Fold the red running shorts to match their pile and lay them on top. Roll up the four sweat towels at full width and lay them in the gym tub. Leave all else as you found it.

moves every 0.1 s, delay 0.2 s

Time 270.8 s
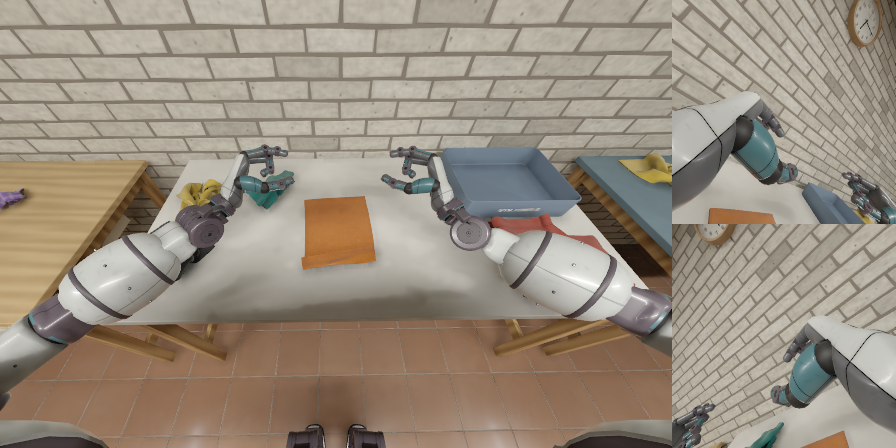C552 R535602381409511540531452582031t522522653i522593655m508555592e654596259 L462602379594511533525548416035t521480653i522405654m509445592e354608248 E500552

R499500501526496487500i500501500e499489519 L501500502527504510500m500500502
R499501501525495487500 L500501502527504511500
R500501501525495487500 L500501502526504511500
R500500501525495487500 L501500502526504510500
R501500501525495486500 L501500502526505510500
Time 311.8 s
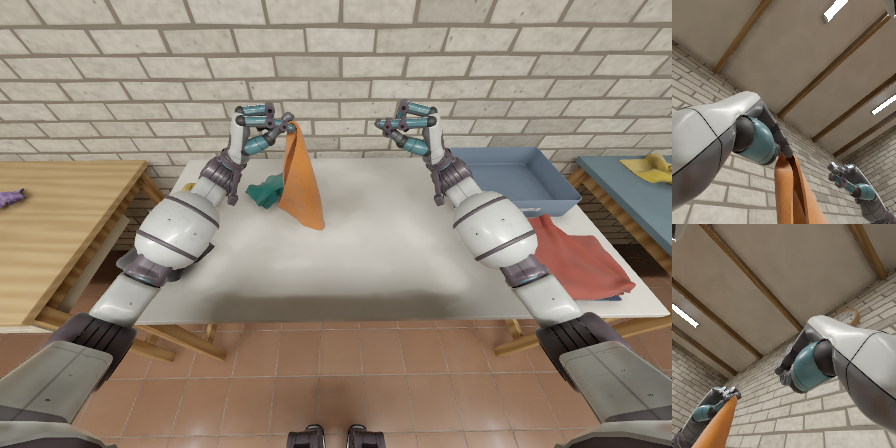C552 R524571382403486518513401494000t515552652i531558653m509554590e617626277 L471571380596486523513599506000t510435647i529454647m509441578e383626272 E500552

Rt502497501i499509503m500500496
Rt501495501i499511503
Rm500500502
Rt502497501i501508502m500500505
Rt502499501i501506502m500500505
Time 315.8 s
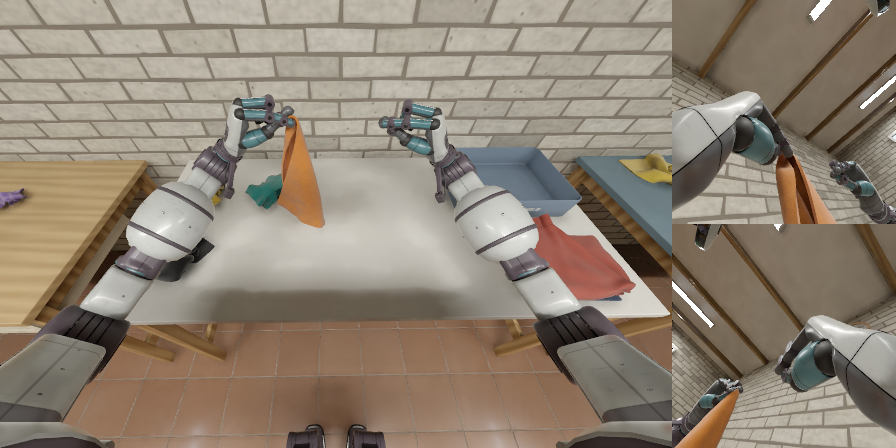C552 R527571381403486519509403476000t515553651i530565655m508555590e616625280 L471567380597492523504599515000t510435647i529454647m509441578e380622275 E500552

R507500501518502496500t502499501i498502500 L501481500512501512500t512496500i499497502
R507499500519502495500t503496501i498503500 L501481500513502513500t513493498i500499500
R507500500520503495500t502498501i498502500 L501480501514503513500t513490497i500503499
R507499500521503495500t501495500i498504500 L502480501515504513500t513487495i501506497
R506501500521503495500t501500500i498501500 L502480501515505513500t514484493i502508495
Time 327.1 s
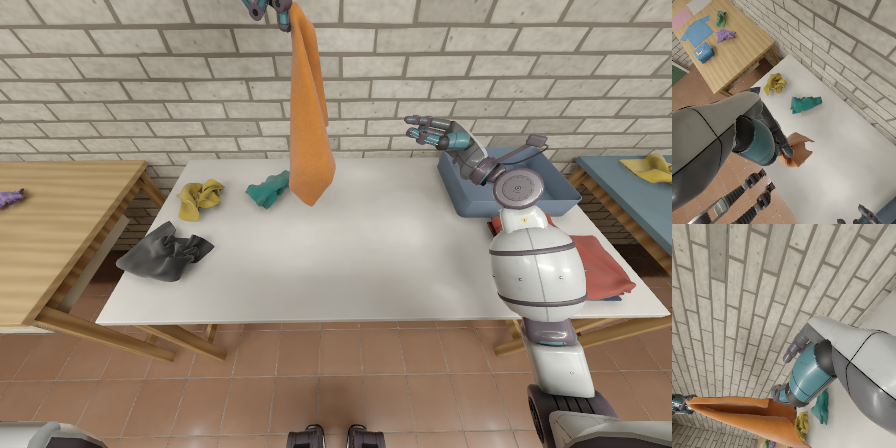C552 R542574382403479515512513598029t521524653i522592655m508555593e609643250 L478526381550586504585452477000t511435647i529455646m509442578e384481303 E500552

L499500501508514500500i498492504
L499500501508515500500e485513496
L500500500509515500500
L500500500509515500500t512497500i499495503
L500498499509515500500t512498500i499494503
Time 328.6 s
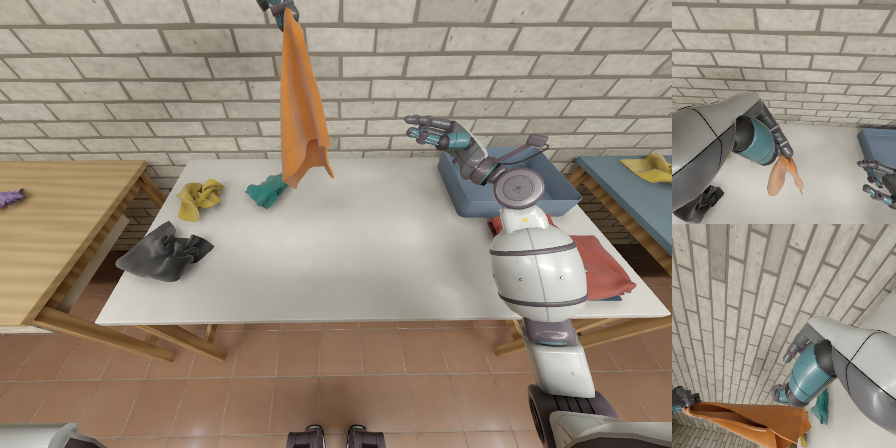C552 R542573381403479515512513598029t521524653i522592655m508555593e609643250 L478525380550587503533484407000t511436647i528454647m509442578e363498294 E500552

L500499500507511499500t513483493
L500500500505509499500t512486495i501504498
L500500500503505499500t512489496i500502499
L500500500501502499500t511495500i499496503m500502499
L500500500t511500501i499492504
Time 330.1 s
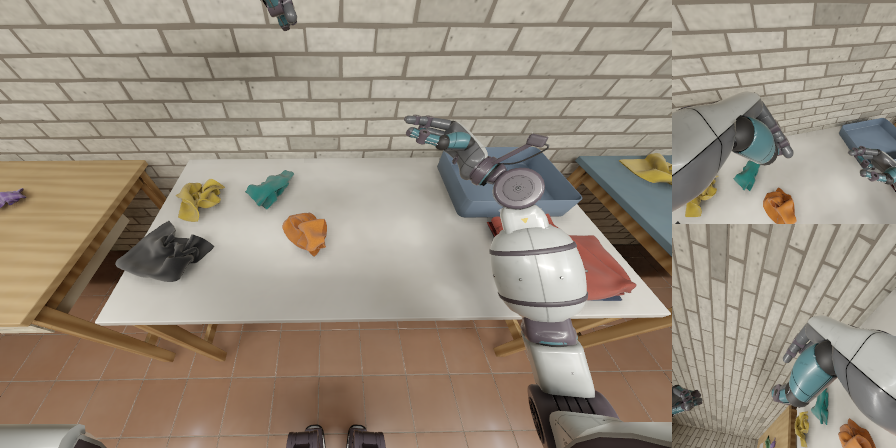C552 R542573381403479515512513598029t521524653i522592655m508555593e609643250 L477525380551586503509498400000t512435647i529456645m509442578e358504290 E500552

Lt507511507i498481507m500501498
Li499483507m500503501
Lt506507504m500504504
Li501490504m500504505
Li501490504m500503505
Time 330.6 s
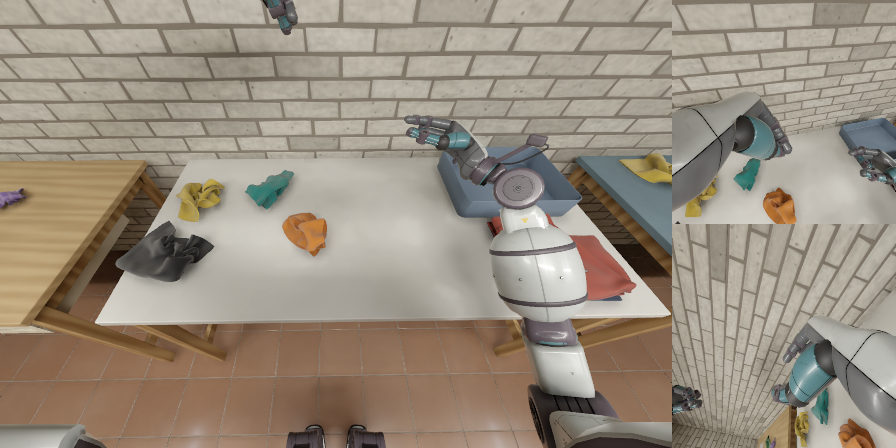C552 R542573381403479515512513598029t521524653i522592655m508555593e609643250 L477525380551586503509498400000t512443653i528446648m509441578e358504290 E500552

Lt505501501
Lm500501503
Lm500501502
Lt501500500i501498500m500501502
Lt499512500i501487503m500502511
Lt499535502i501466505m499493541
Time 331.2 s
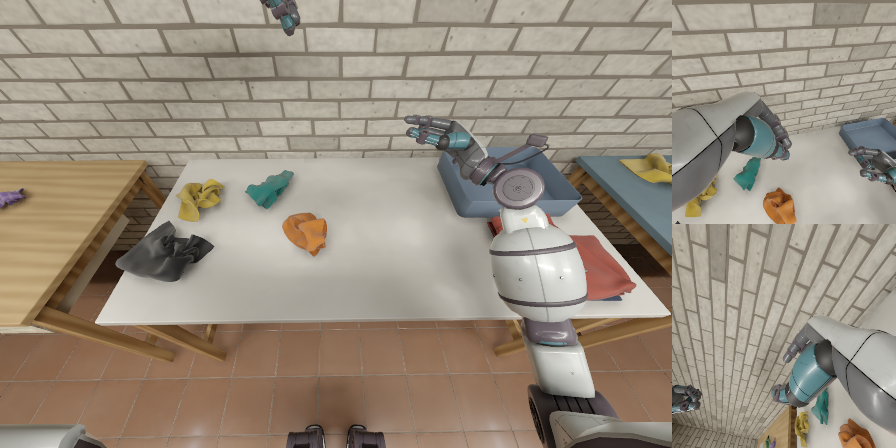C552 R542573381403479515512513598029t521524653i522592655m508555593e609643250 L477525380551586503509498400000t517449655i529436652m508444584e358504290 E500552

Lt502546500i502443501m497461563
Lt504547497i502450497m499433555
Lt503533495m499440528
Lt502518497i500489498
Lt501508498i499497500m499483500
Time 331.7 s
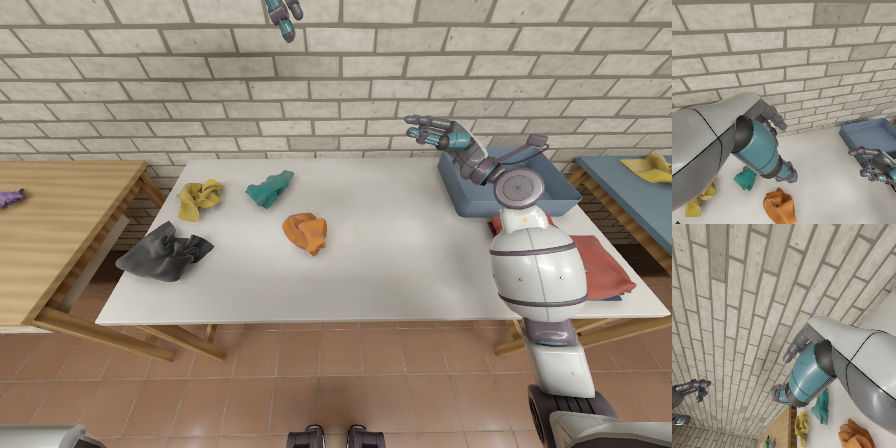C552 R542573381403479515512513598029t521524653i522592655m508555593e609643250 L477525380551586503509498400076t518492656i532381655m507411649e358504290 E500552

Lt501505499m499489500
Li499500500
L500502500500501501500t500500501i499503501m500501500
L500508499501501502500t500500501i499501501m500501500
L501515498501502503500t501498501i499502501m500502500
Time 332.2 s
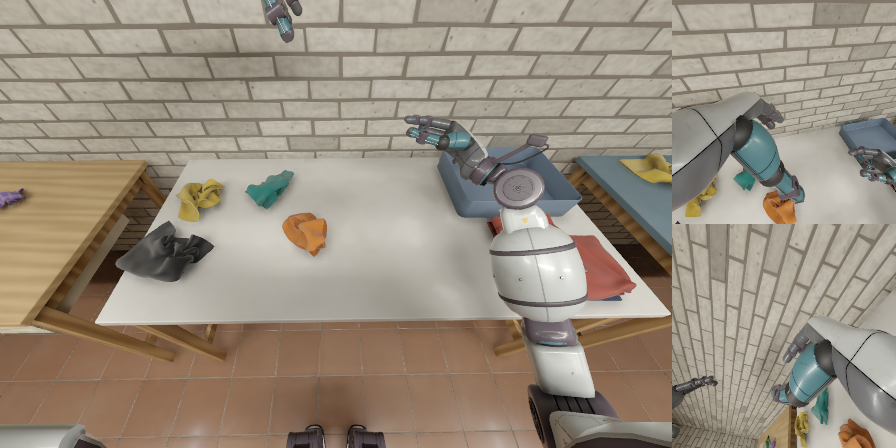C552 R542573381403479515512513598029t521524653i522592655m508555593e609643250 L477525380551586503509498400119t521513652i531370653m505370655e358504290 E500552

L501519497501503503500
L500521497502504503500t501497501i499503501m500502500
L500523497502504503500t500496501i500505501e496506498
L500524496502505503500t500498500i500501500m501500500e497505498
L501526495503506504500t500497500i500502500m500503500
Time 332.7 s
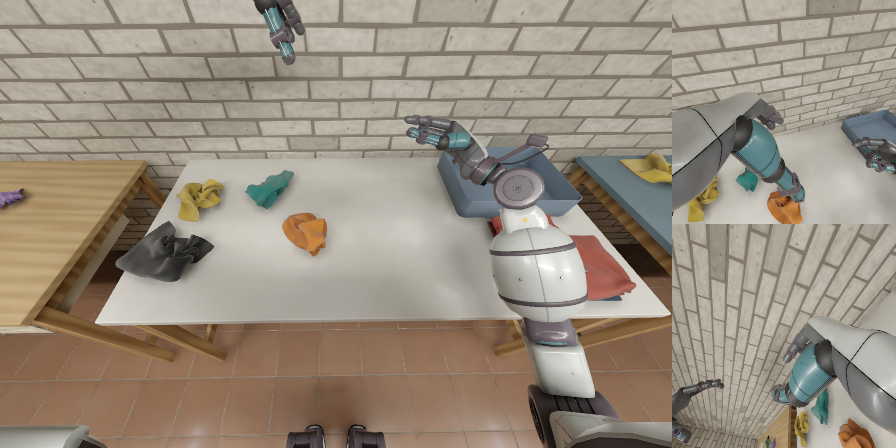C552 R542573381403479515512513598029t521524653i522592655m508555593e609643250 L477533379546589503504501400118t521511653i530373654m506372655e357507291 E500552

L501529495503506504500t500496500i500503500m500505500
L501529495503507504500t500496500i500505500
L501530495502507504500t500495500m500505500
L501532494502508504500t500496500i500503500m500505500
L501533494503508504500t500495500i500504500m500505500e496511499
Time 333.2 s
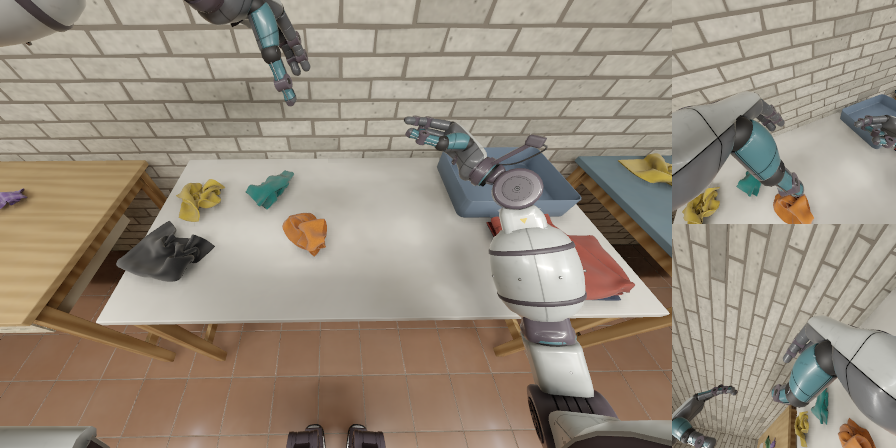C552 R542574382403479515512513598029t521524653i522592655m508555593e609643250 L478548377540592502493506400106t522505653i530379655m506377655e355512291 E500552

L501533494503509504500t500496500m500505500e496511499
L501533493503509504500t500495500i500504500m500505500e497513500
L501534494503509504500t500496500i500504500m500505500e497512500
L501535494503509504500t500496500m500505500e500512502
L502536493502510504500t500496500i500504500m500505500e499512502
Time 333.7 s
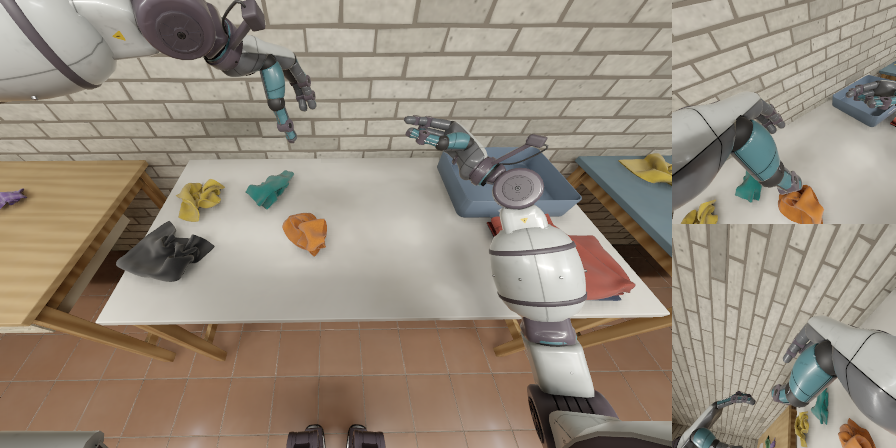C552 R542574382403479515512513598029t521524653i522592655m508555593e609643250 L478566374532595501477509403092t522498653i530385655m506385655e353519291 E500552

L502536493502510504500t500496500i500504500m500505500
L502536494502509504500t500496500m500505500
L501536494502509505500t500496500i500504500m500505500
L501537494502510505500t500496500i500504500m500505500
L502536495502509504500t500496500i500504500m500505500e503510505
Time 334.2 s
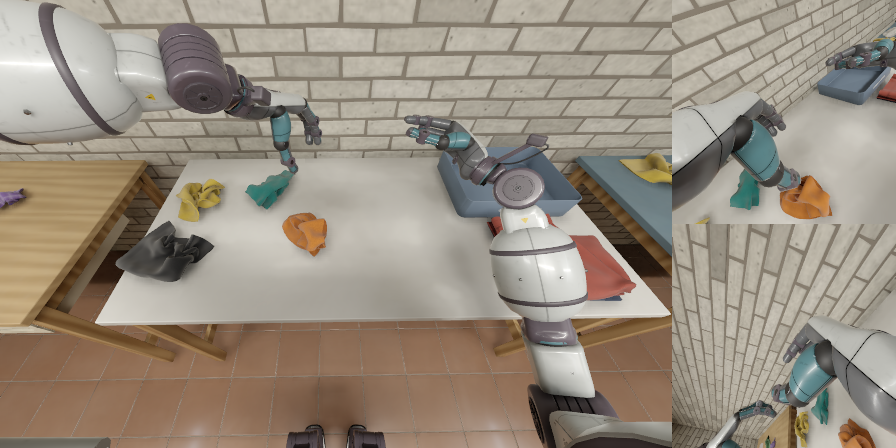C552 R542573382403479515513513598029t521524653i522592655m508555593e609643250 L479585370524597501459511409080t522492653i530391655m506393655e353526292 E500552

L502536495502508504500t500496500i500504500e503509505
L501535494501508504500t500496500i500504500m500503500e503510505
L501535495501508504500t500496500i500504500e504511506
L501535496501508504500t500501500i500500499m500501500e505511507
L502533496501507504500t500492499i500505499m500504499e506511508
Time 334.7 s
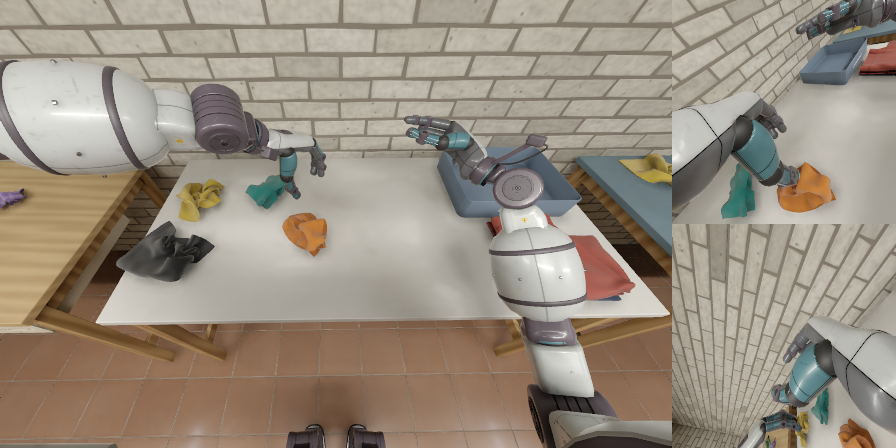C552 R542574382403479515513513598029t521524653i522592655m508555593e609643250 L479605368516599500444509418068t522486653i530397655m506399655e355532295 E500552

L501535496501506504500t500499500i500502500m500501500e506512508
L502535496501506504500t500494500i500505501m500502500e507512508
L502535497500506504500t499502500i500500501m500498500e509512509
L502536497500506504500m500499500e509513510
L501539497500506504500e509514510
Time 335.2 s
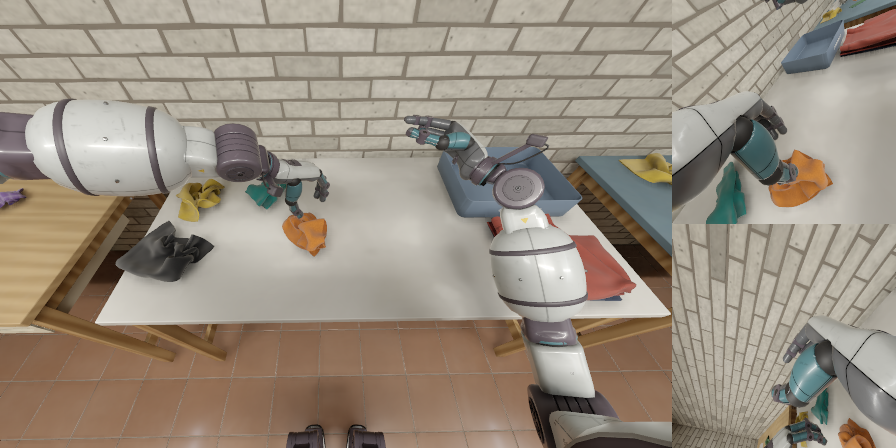C552 R542574382403479515512513598029t521524653i522592655m508555593e609643250 L480624365508600500433506426059t522481653i530401655m506402654e358538299 E500552

L501536497501505504500e509514509
L501531498501504503500t500501500
L502528497500503502500
L501522498
L500515499500500501500
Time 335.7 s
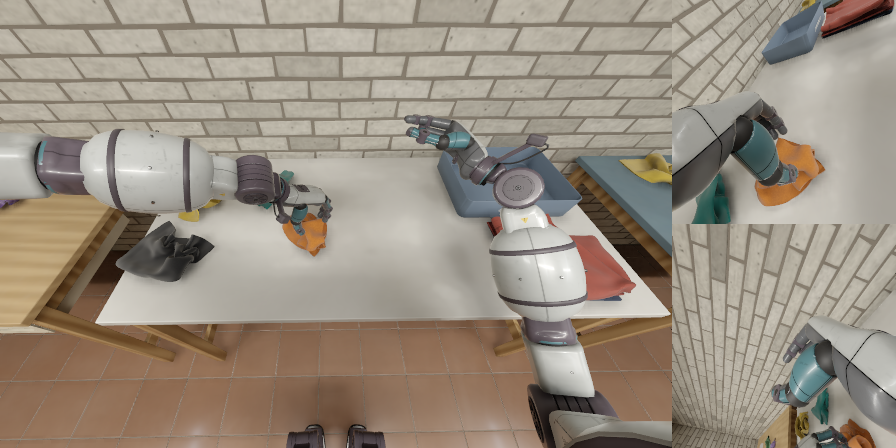C552 R542574382403479515512513598029t521524653i522592655m508555593e609643250 L480645364501600500425500434061t521483653i530401655m506401654e364547305 E500552

L500511499
L500505500
hold
L500500500
hold
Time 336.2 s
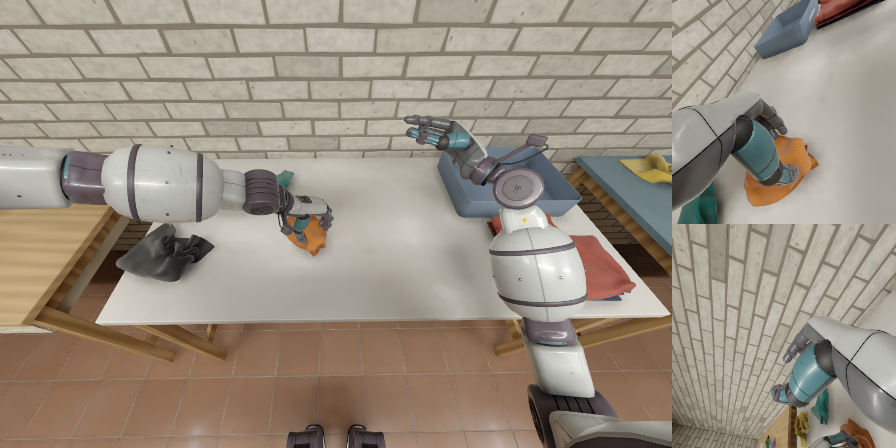C552 R542574382403479515513513598029t521524653i522592655m508555593e609643250 L480651363499600500425499434062t521483653i530401655m506401654e365550306 E500552

L500503500
L501510500
L501518500
L501521501
L501520501
L501516501
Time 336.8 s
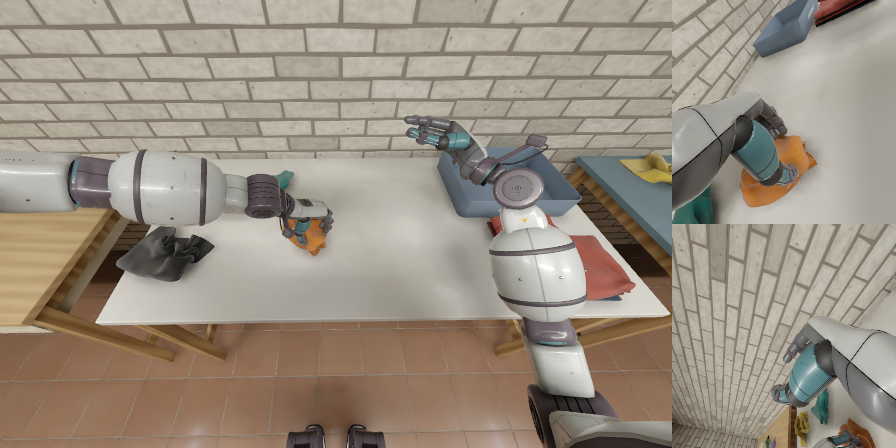C552 R542574382403479515513513598029t521524653i522592655m508555593e609643250 L481656363499600500425499434062t521483653i530401655m506401654e366553306 E500552

L501511500
hold
hold
hold
Lt500497500i500503499m500502500
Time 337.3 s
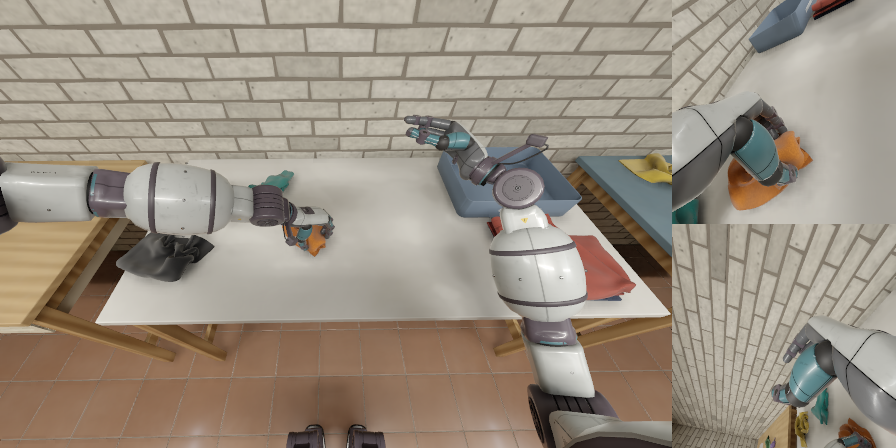C552 R542574382403479515513513598029t521524653i522592655m508555593e609643250 L481663364499600500425499434062t521483653i530401655m506401654e367557307 E500552

Lt500494500i500506499m500506500
Lt500491500i500509500m500509500
Lt500489500i500510500m500511500
Lt501493500i500504500m500502500
Lt502480496i500512497m500506498
Lt503470491i500519495m500510497
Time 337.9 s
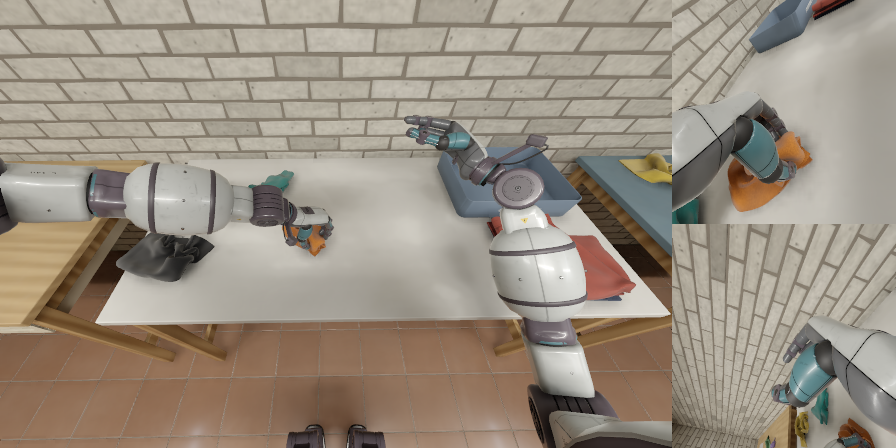C552 R542574382403479515512513598029t521524653i522592655m508555593e609643250 L481663364499600500425500434042t521474653i529412655m506411654e367557307 E500552

Lt502471491i500519495m500511497
Lt501481493i500514496m500510498
Lt501485496i500512497m500508499
Lt502485495i500513496m500508498
Lt502483494i500514496m500508498
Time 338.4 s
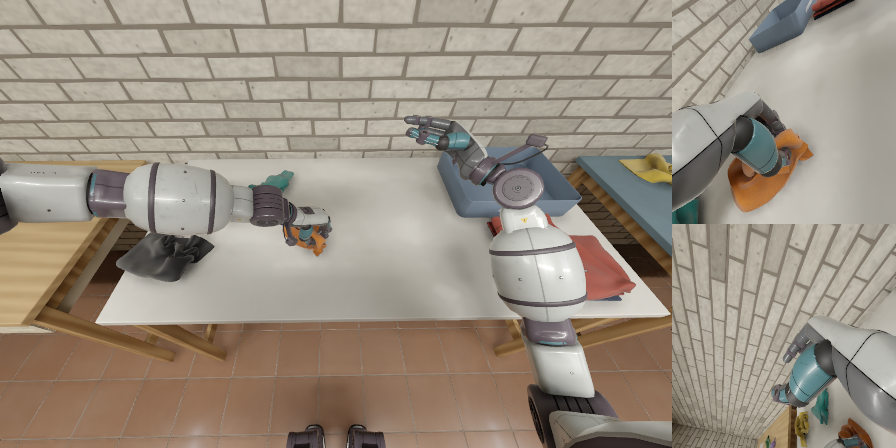C552 R542574382403479515512513598029t521524653i522592655m508555593e609643250 L481663364499600500425499434011t523452648i530424652m506419652e367557307 E500552

Lt502482494i499516495m500509498
Lm501509498
Lt502481493i499517494m501510497
Lt502480492i500518494m501510497
Lm500510497
Lt502479492i500518494
Li499519493m500511496
Lt502478491
L500500500t502477491
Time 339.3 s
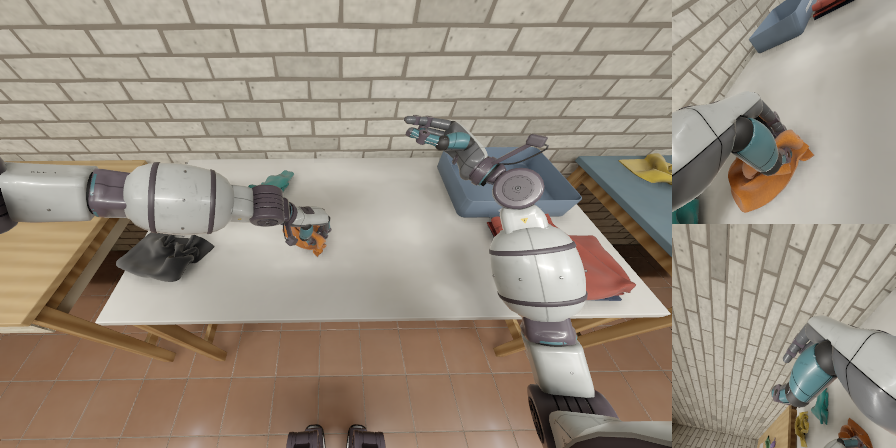C552 R542574382403479515512513598029t521524653i522592655m508555593e609643250 L481663364499600500425499434008t523452650i530425654m506423654e367557307 E500552

L499494501i500519493m501511496
L499487502500500499500e498489500
L500481502e496485499
L500478502500499499500i500520493e496486498
L499475503500498499500e495486497
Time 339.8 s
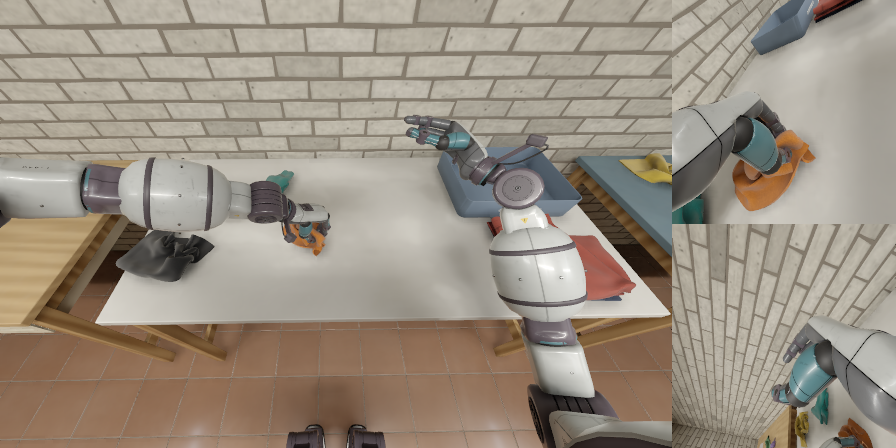C552 R542574382403479515512513598029t521524653i522592655m508555593e609643250 L481659364500600500425500434007t523452650i529425654m506424654e367555307 E500552

L499473504500497499500i500520492e494486497
L499471505500496498500t502476490i500520492m500511495e494487496
L499470506500495498500
L498468507500494498500
L498468506499494498500
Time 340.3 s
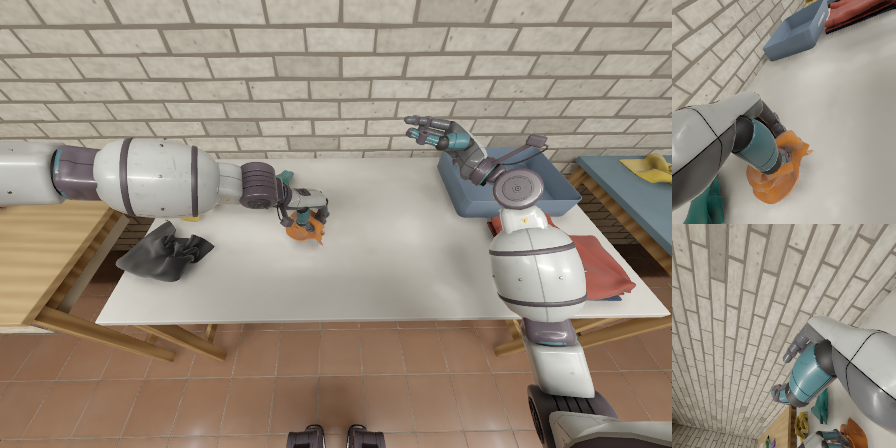C552 R542574382403479515512513598029t521524653i522592655m508555593e609643250 L480643367503600500429502429007t522453651i529426654m505424654e363546304 E500552

L498466507500493497500
L499466508500492497500
L498466507499492497500e495486495
L498464507499492497500e495484495
L498464508500492497500e495486495
